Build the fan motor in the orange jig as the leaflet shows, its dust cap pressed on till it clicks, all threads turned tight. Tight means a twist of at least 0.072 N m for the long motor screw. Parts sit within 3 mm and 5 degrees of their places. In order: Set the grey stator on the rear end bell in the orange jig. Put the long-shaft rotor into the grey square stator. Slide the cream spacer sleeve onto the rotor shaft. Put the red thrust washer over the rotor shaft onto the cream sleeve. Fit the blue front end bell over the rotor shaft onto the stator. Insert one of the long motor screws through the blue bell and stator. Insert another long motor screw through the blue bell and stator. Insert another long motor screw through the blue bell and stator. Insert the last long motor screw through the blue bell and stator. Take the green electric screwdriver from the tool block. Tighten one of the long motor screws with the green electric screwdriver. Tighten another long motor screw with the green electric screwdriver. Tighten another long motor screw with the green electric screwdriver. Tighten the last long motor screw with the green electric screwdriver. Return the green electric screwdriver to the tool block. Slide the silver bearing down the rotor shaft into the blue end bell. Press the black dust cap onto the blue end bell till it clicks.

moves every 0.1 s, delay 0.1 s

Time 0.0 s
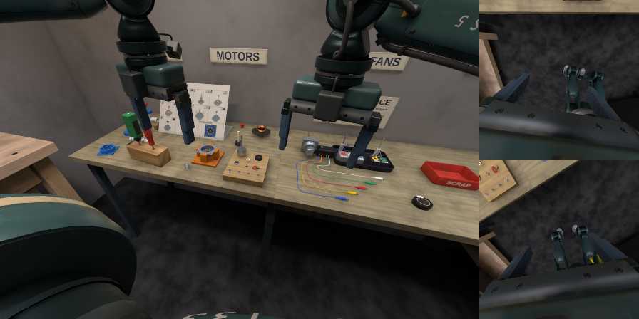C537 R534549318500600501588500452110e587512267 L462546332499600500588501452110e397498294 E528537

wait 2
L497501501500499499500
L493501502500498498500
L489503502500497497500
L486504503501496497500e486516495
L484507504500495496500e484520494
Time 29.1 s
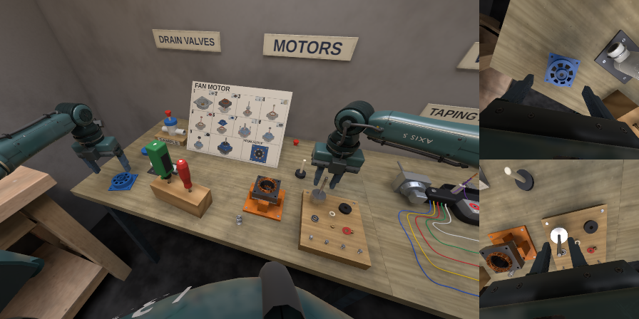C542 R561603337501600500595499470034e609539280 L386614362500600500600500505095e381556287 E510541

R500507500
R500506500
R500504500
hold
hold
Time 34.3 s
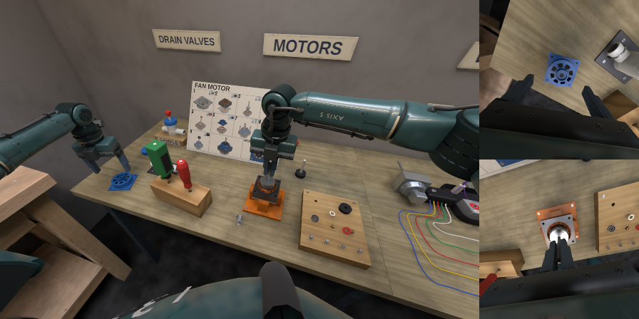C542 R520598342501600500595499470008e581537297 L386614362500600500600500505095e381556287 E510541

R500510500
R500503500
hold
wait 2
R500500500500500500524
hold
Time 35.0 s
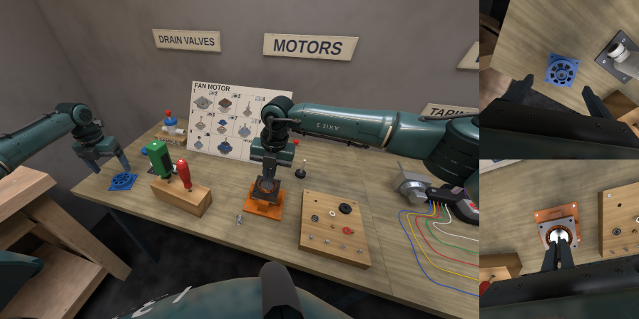C542 R520602342501600500595499470008e580539297 L386614362500600500600500505095e381556287 E510541

hold
hold
hold
hold
R500498499
R500488500
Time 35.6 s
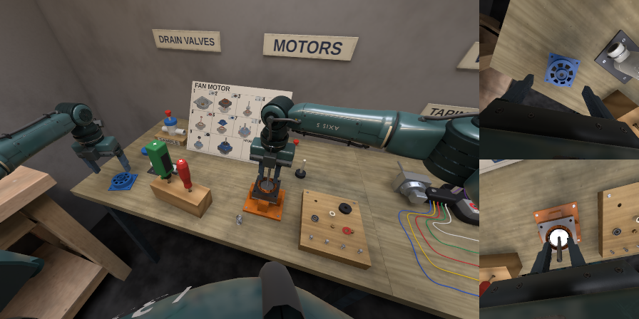C542 R520602342501600500595499470032e580539297 L386614362500600500600500505095e381556287 E510541

R500476500
R500466500
R501464499
R508471497500499500500
R518482493500498500500
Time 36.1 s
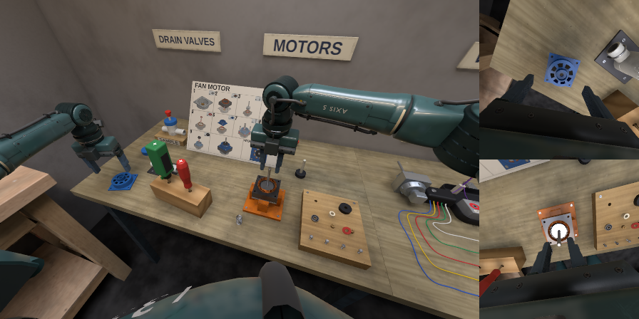C542 R520589342501600500595500470032e581533296 L386614362500600500600500505095e381556287 E510541

R532494488500497500500
R541503484500496500500
R545512482499496500500
R546517482499496500500e541507475
R545522482500496500500e537508474
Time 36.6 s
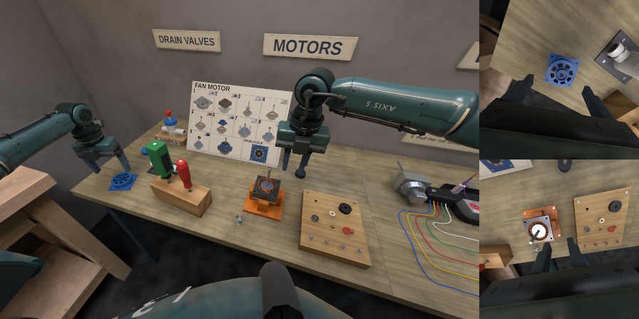C541 R537587335501600501597500475032e597532289 L386614362500600500600500505095e381556287 E510541

R544524483500496500500e535508472
R542528484499496500500e530512473
R540530485500496500500
R534533486500496500500
R527531490500497500500
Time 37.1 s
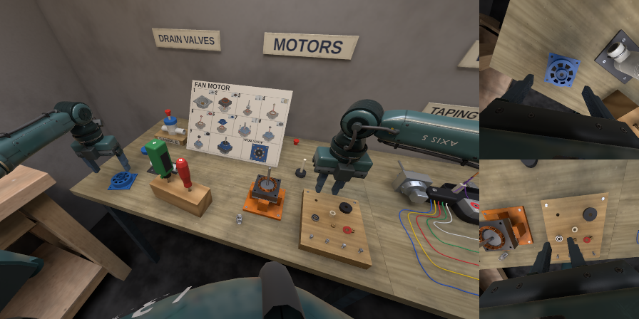C542 R560599326500600500598500483032e614536274 L386613362500600500600500505095e381556287 E510541

R517528494499498500500
R509522497500498500500
R503513499
hold
hold
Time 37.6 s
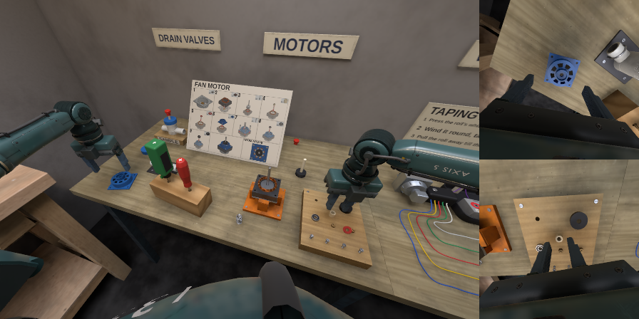C542 R568612323500600500599500487032e619542269 L386613362500600500600500505095e381556287 E510541

hold
hold
hold
R499499500
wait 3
R500508500500500499500
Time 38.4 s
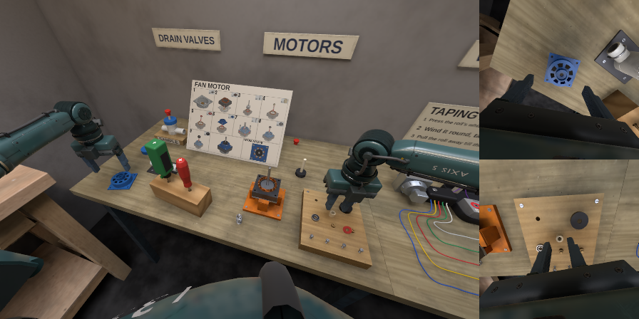C542 R568612323500600500599500487032e619542269 L386613362500600500600500505095e381556287 E510541

R500516500
R501518500
R501514500
R500507500
hold
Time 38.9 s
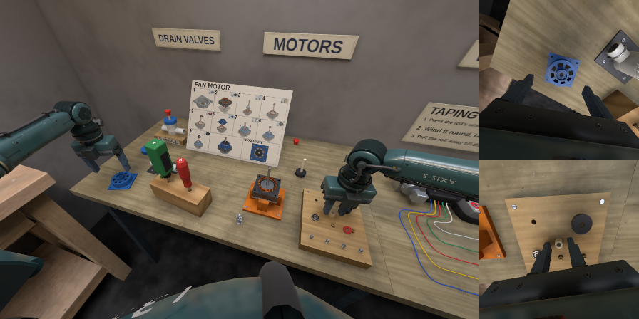C542 R568618323501600500599499487032e618545270 L386613362500600500600500505095e381556287 E510541

hold
R500500500
R500500500500500500476
hold
hold
hold
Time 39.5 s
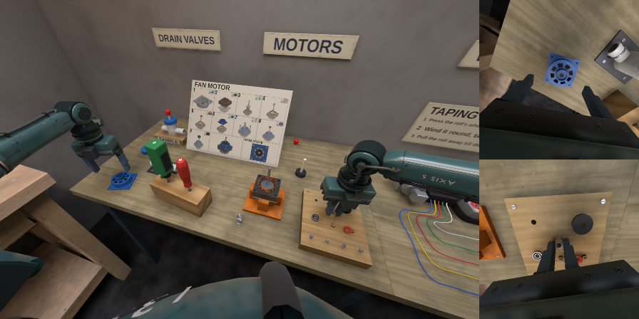C542 R568619323501600500599499487015e618545270 L386613362500600500600500505095e381556287 E510541

R499498500
R498486500
R496472501
R488459505
R479454509
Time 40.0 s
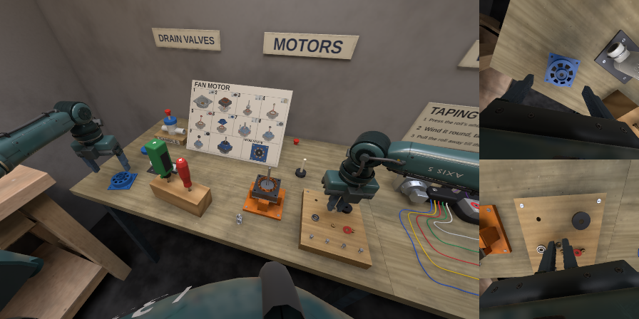C541 R567611324501600501599499487015e618543270 L386613362500600500600500505095e381556287 E510541

R469454513
R463457516
R459462517e469479528
R456467519
R453471520
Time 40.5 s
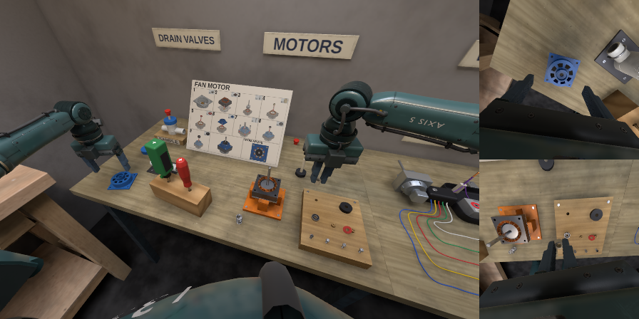C542 R546587332501600500599499487015e604531284 L386612362500600500600500505095e381556287 E510541

R451475520
R453481520
R457487518
R466496515
R477503510
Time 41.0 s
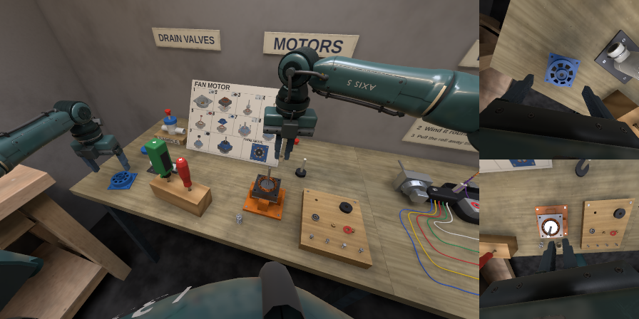C542 R525578341501600500599499487015e586527294 L386612362500600500600500505095e381556287 E510541

R489505505
hold
hold
R500500500
R500501500
R500507499
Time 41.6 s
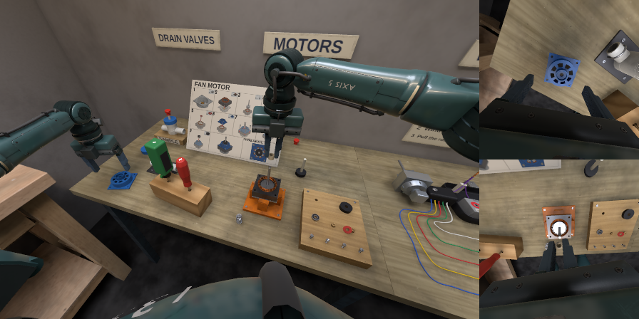C542 R520579343501600500599499487015e579527296 L386612362500600500600500505095e381556287 E510541

R500514497
R500516497
R500513498
R500510500
R500509500
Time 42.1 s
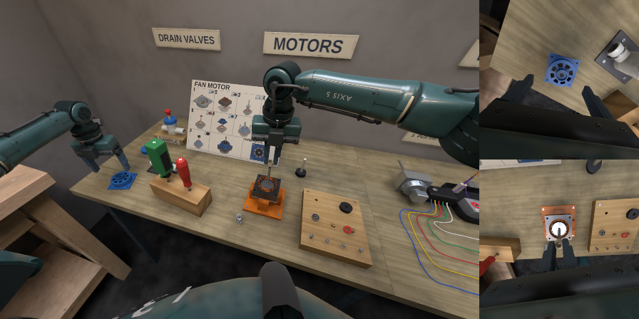C542 R520585342501600500599499487015e580530296 L386612362500600500600500505095e381556287 E510541

R500506500
hold
R500500500
hold
R500502500
R500511500
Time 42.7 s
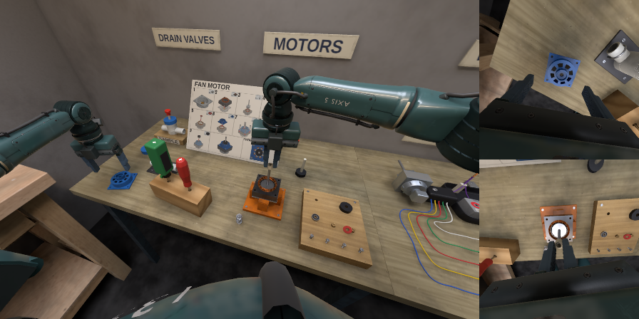C542 R520587342501600500599499487015e580531296 L386612362500600500600500505095e381556287 E510541

R500523500
R501531500
R501534500
R500530500
R500523500
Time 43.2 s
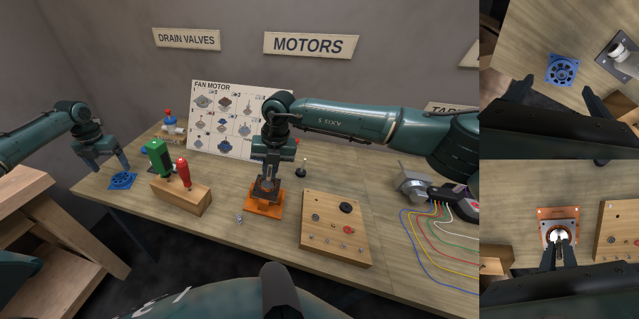C542 R521601342501600500599499487015e581537297 L386612362500600500600500505095e381556287 E510541

R500512500500500500500
hold
hold
hold
R500500500500500500510
R500500500500500500505
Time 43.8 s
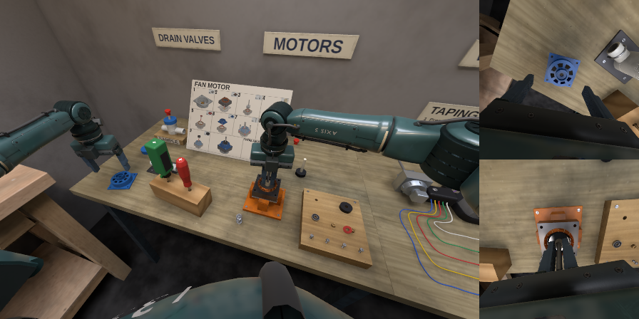C542 R520605342501600500599499487014e580540297 L386612362500600500600500505095e381556287 E510541

hold
hold
R500492500
R500479500
R500465500
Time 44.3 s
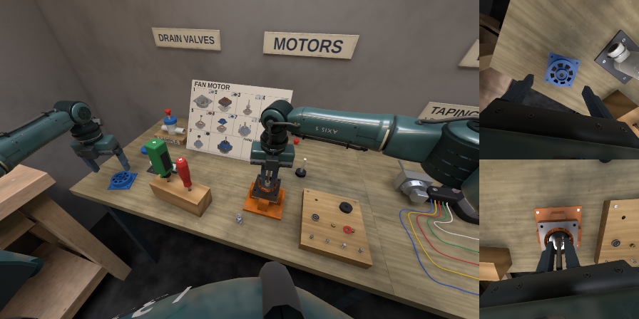C542 R520603342501600500599499487019e580540297 L386612362500600500600500505095e381556287 E510541

R500457500e501475498
R503459498500503499500
R508467495502510498500
R516480491503515496500
R523490487503518495500
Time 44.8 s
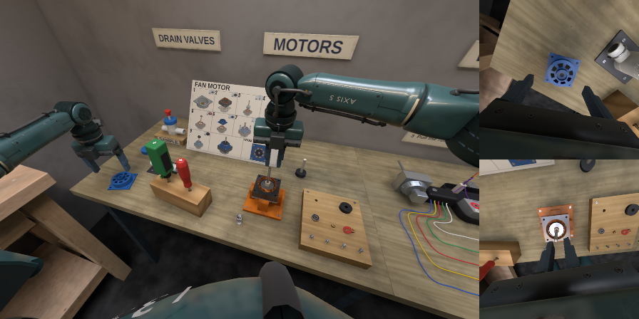C542 R524584340504600503597497475019e584528295 L386613362500600500600500505095e381556287 E510541

R527498484503519495500
R528503484504519495500
R527506484504519495500
R527508484503519495500
R527509484504519495500
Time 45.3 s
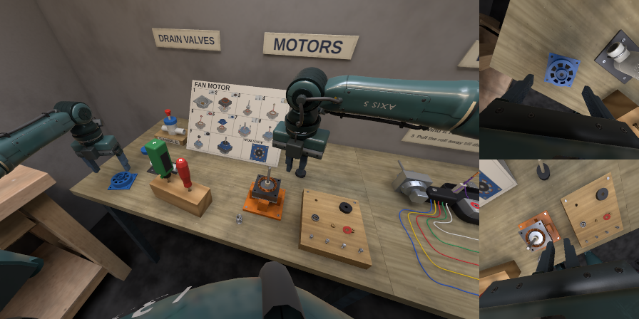C542 R536585333513599506584493446019e593526290 L386613362500600500600500505095e381556287 E510541

R527510484504519495500
R526511484504519495500
R525512484503519495500
R525513485503519496500
R525514485504519496500
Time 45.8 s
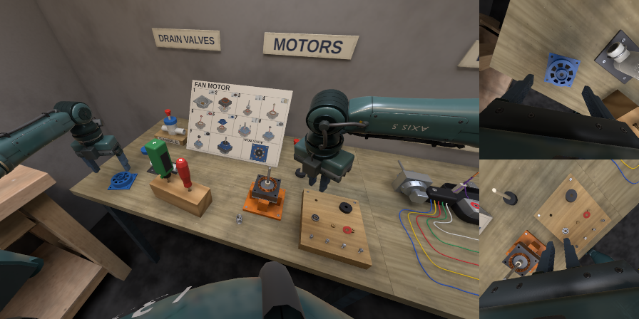C542 R550590324524597507560491420019e602527284 L386613362500600500600500505095e381556287 E510541

R525515485504519495500
R524516485504519495500
R523517485503519495500e508504493
R522519486503519495500
R520520487504519495500
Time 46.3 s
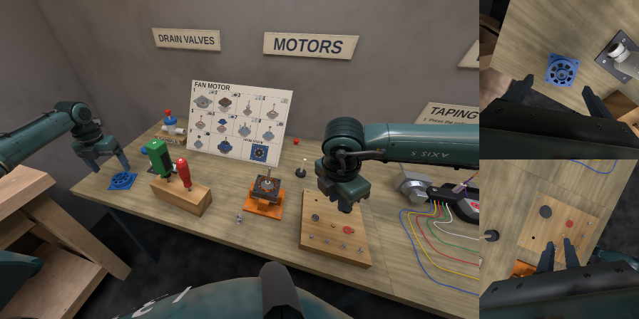C542 R563599316534594504528494404019e609529279 L386613362500600500600500505095e381556287 E510541

R519523488504519495500
R515524490504518495500
R511524493503517496500
R506517496502512497500
R502508498
